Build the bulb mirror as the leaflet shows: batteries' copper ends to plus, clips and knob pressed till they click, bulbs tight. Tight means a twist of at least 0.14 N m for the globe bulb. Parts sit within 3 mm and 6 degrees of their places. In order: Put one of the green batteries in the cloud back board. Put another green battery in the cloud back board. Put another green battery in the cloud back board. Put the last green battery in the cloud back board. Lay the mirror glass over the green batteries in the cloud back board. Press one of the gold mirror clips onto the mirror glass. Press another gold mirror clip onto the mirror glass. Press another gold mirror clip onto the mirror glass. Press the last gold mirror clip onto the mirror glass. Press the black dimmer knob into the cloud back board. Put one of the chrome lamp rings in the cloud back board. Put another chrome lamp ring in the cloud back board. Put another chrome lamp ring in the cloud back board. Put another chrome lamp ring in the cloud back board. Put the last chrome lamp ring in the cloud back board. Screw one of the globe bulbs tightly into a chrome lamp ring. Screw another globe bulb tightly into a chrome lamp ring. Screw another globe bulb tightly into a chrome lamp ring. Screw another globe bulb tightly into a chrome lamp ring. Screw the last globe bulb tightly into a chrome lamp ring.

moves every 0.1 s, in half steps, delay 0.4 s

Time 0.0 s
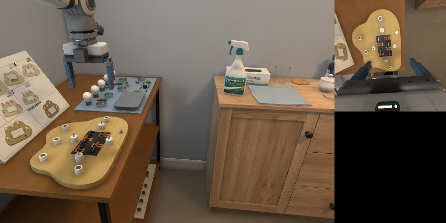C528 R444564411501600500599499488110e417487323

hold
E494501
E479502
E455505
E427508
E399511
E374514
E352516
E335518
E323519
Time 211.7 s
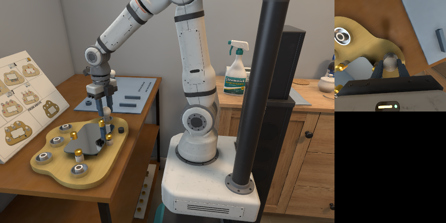C528 R438607450500600500563500578038e512495429

R500500500499576498500
R500500500499560498500
R500500500499556498500
R500500500499556498500
R500500500499556498500
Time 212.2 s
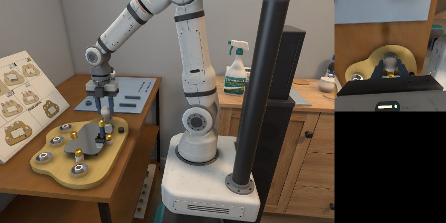C528 R438607450500600500599500488038e512495429

R500500500499558498500
R500500500499558498500
R500500500499556498500
R500500500499556498500
R500500500499556498500
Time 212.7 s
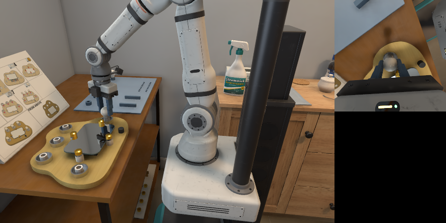C528 R438607450499600500582501442038e512495428

R500500500499558498500
R498500501497558499500
R500500500500498500500
hold
hold
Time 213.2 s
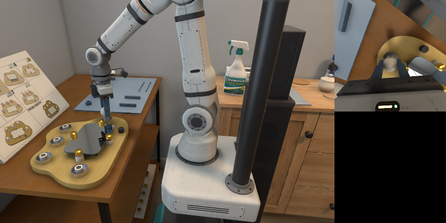C528 R438607450499600501544501410038e512495428

hold
hold
R500500500500498500512
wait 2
R500498500
hold
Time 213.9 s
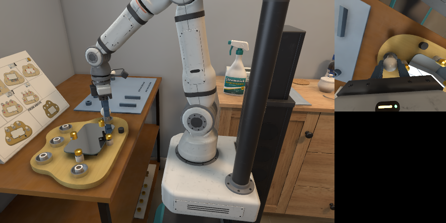C528 R438607450499600501540501408038e512495428

hold
hold
R500480500
R499460503500498500500
R494442522500484500500
R485440547500466500504
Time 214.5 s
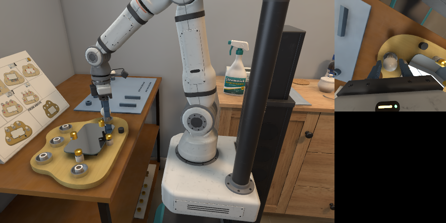C528 R438607450499600501540501408050e512495428

R473460581500444500500
R465484608500426500500
R461500623500416500500
R463500627500412500500
R462500625501412502500
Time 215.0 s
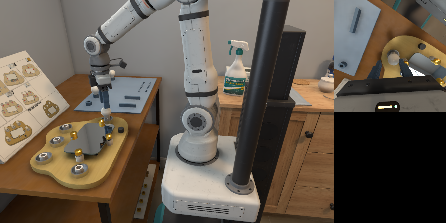C528 R436597455499600501550501414052e516494428

R463500627501412502500
R462502625503412501500
R462500625503412501500
R460500626503412501500
R461500627503412501500
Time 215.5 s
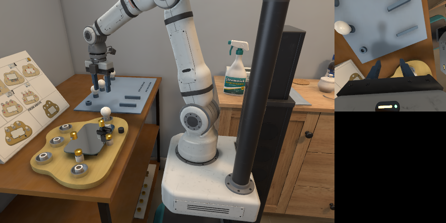C528 R427595484499600499594500467054e501499440

R462500625503414501500
R463500622503414501500
R466502614503422501500
R472504597503434501500
R480516561502458499500
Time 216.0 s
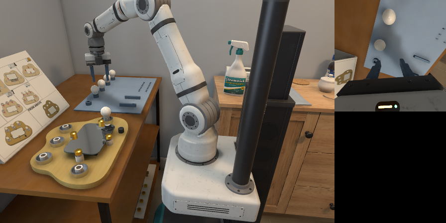C528 R417595516500600499591501542054e487509459

R491526525502480499500
R498522505
hold
hold
hold
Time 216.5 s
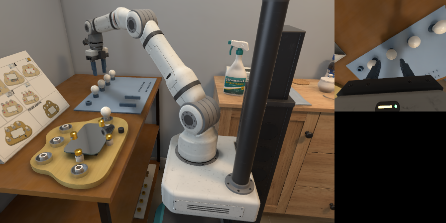C528 R410596541500600500551500586054e476526476

hold
R500516500
R501532502
R501544502
R501544502
R500538500
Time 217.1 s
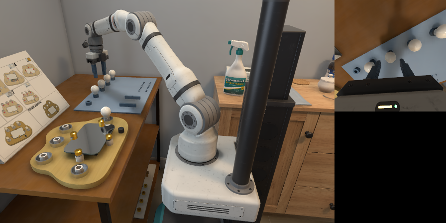C528 R409599542501600500549499587054e475527476

R500530500
hold
R500504500
hold
R502500499498500501460
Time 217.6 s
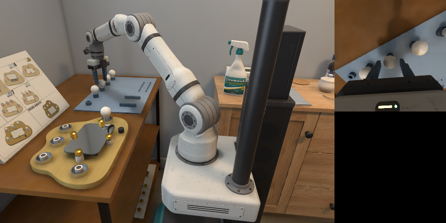C528 R409608542501600500549500587054e474529478

R502500499498500501460
R500500500500500500460
R500500500502500499460
R500500500500500500460
R500500500500500500490
R500500500500500500490
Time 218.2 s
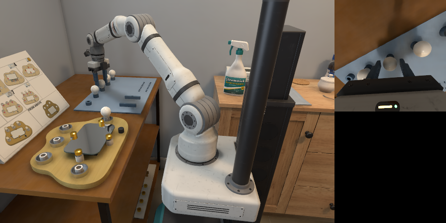C528 R410610542500600499549500587052e474529478

R500500500500500500490
hold
hold
hold
hold
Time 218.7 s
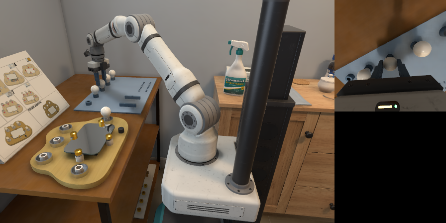C528 R409610542500600500549500587038e474529478

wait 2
R500478500
R500452500
R499418498501498502500
R500402489500494500500
R499406457500470500500
R497426416500444500500
R495458385500422500500
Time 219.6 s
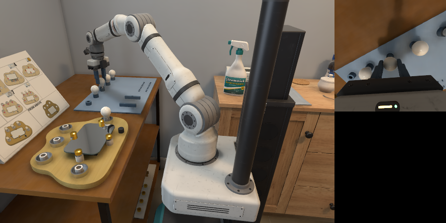C528 R409606542500600500549500587038e474528478

R495482370500412500500
R493500366500406500500
R494500363500406500500
R494500363500406500500
R494500363498406501500
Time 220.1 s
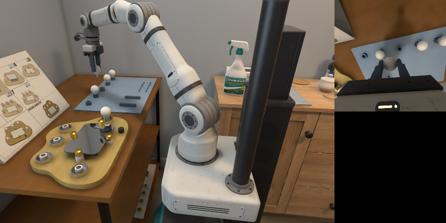C528 R409587528500600500517500599038e479517467

R494500363498406501500
R493498366498406501500
R495498365500406500500
R494500363500406500500
R494500363498406501500
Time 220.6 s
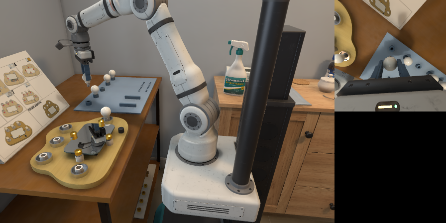C528 R407587493500600501439499579038e487506448

R493500366498406501500
R493498366498406501500
R492498364498406501500
R492500364498406501500
R493500366498406501500
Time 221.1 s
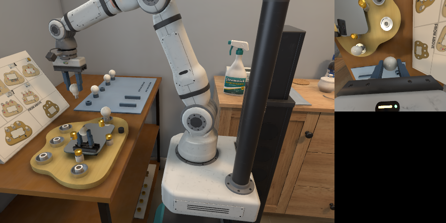C528 R406587459500600501400500508038e493501434

R493500366500406500500
R492500364500406500500
R490502365497408499500
R492510373497414499500
R493538407498436501500
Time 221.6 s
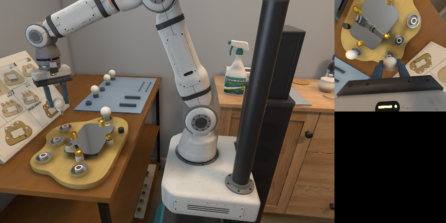C528 R405587424500600501427500432038e494499424

R496564445498462501500
R498568479498484501500
R498552494
R500526500
R501510502500500500500
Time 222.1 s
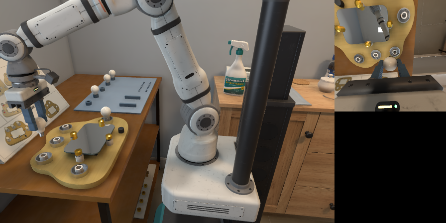C528 R403590393500600501493501400038e490502414

hold
hold
hold
R499502498
R498504496
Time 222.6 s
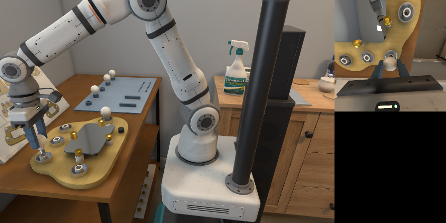C528 R403601390500600500501500400038e486503412

R498510496
R501514497
R502518499
R500516500
hold
R500502500
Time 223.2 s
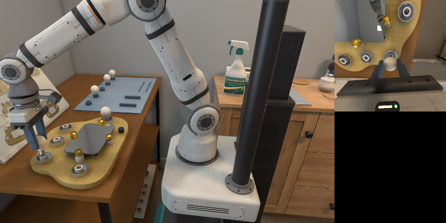C528 R403602389500600500501500400038e485504412

hold
hold
R500502500500550500500
R500502500500600500500
R500502500499626498500
R500502500499628498500
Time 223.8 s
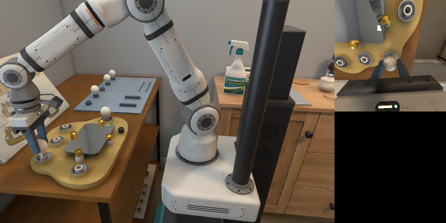C528 R403605389500600500501500400038e484504412

R500502500499628498500
R498502501502628499500
R498502501501628497500
R498502501501628497500
R498502501501628497500
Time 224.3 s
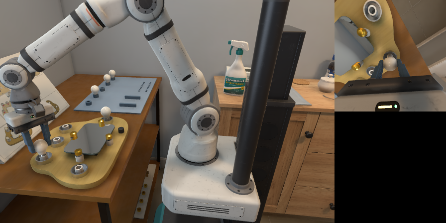C528 R403605389500600500432500427038e484504412

R498502501501628497500
R498502501499630498500
R498502501499630498500
R498502501498628496500
R498502501498628496500
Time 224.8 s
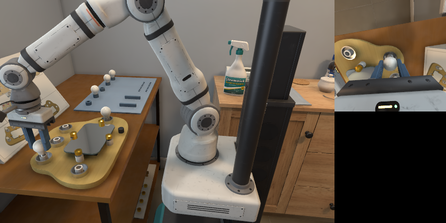C528 R403605389499600500404499529038e484504412

R498502501499628498500
R498502501497628499500
R498502501498628501500
R498502501500628500500
R498502501500628500500
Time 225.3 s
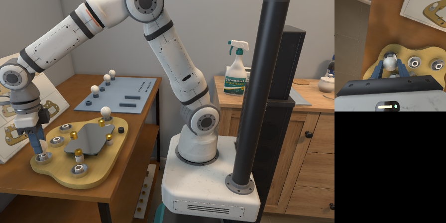C528 R403605389500600501484499599038e484505411

R498502501500628500500
R500502500500628500500
R500502500500628500500
R500502500500628500500
R500502500500628500500
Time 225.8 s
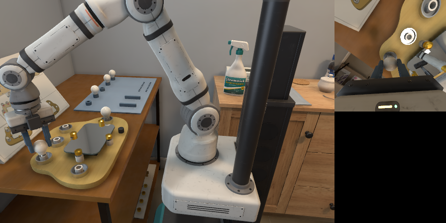C528 R403605389500600500582500558038e484505411

R500502500499628498500
R500502500499620498500
R500502500499578498500
R500502500499532498500
hold
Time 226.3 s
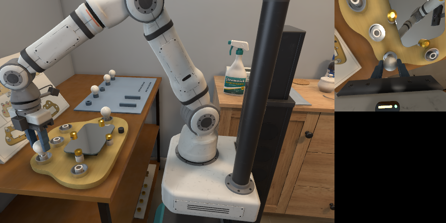C528 R403605389500600500588500452038e484504412

hold
R500502500499450498510
R500502500500400500508
R500502500500372500500
R500500500498370501500
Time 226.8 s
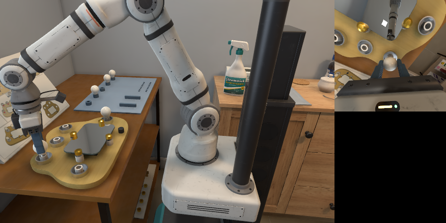C528 R403605389499600500547500412038e484504412

R500500500498372501500
R500500500500372500500
R500498500500372500500
R500498500500372500500
R500500500498372501500
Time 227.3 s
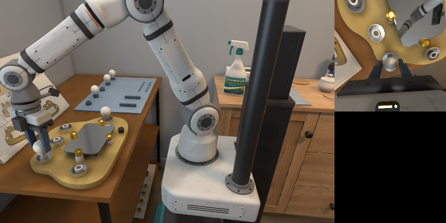C528 R403606389500600500596500470046e484505411

R500500500500372500500
R500500500500372500500
R500500500501372502500
R500500500498372501500
R500498500498372501500
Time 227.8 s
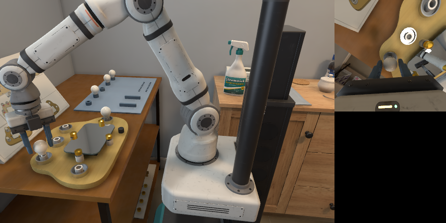C528 R403605389500600500568500573046e484505412

R500500500500372500500
R500500500501372502500
R500500500501372502500
R500500500498372501500
R502498499498372501500
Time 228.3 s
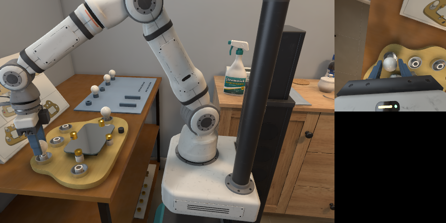C528 R403606389500600500464500593046e484505412

R501500502500372500500
R501500502501372502500
R500500500499372503500
R500498500498372501500
R500498500500390500484
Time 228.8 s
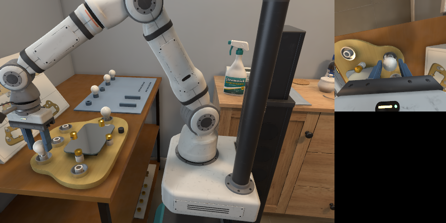C528 R403606389500600500400500508046e484505412

R500500500500472500500
R500500500500564500500
R500500500500616500500
R500500500502628499500
R500500500502628499500
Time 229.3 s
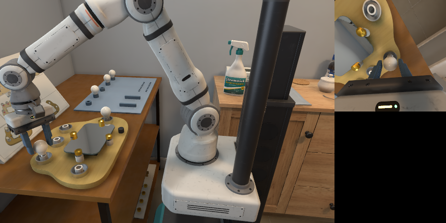C528 R403605389500600500446500416046e484505412

R500500500499628498492
R500500500499628498500
R500500500501628497500
R500500500501628497500
R500500500499628498500
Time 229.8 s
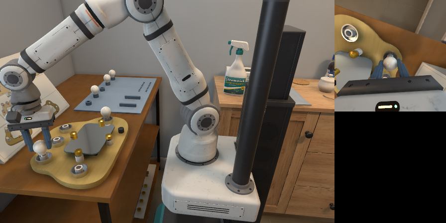C528 R403606389500600500401500483038e484505412

R498500501499628498500
R498500501499628498500
R498500501499628498500
R498500501499628498500
R498500501499628498500
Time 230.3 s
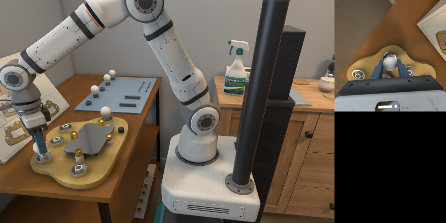C528 R403606389499600500442499581038e484505411

R498500501500628500500
R498500501500630500500
R498500501500630500500
R499500503500628500500
R499500503500628500500
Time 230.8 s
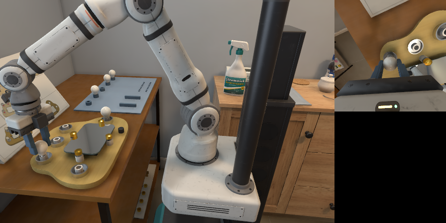C528 R403606389500600500548500588038e484505411

R499500503501628497500
R499500503501628497500
R501500502501628497500
R501500502499620498500
R501500502499578498500
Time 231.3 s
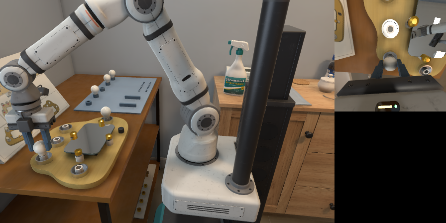C528 R403606389500600500600500495038e484505411

R501500502499532498500
hold
hold
R501500502499450498510
R501500502499400498508
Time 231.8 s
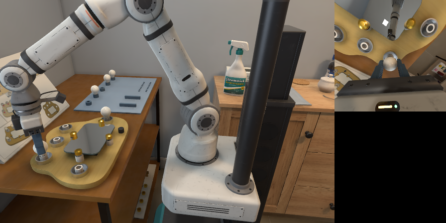C528 R403606389499600500550501413038e484505411

R501500502500372500500
R501500502500370500500
R500500500498370501500
R499500498498372501500
R500500500500372500500
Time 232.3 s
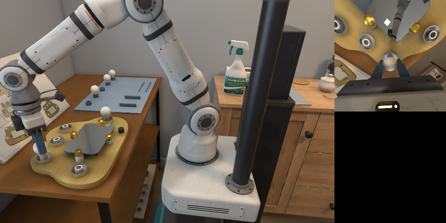C528 R403606389500600500572500431038e484505411

R502500499500372500500
R500500500500372500500
R500500500500372500500
R500500500500372500500
R500500500498372501500
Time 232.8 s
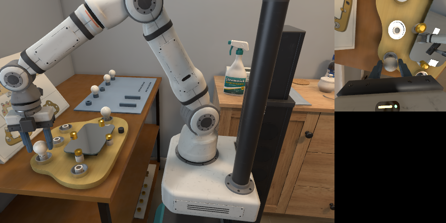C528 R403606389500600500593500536046e484505411

R500498500498372501500
R501498502501372502500
R500500500501372502500
R500500500500372500500
R500500500498372501500
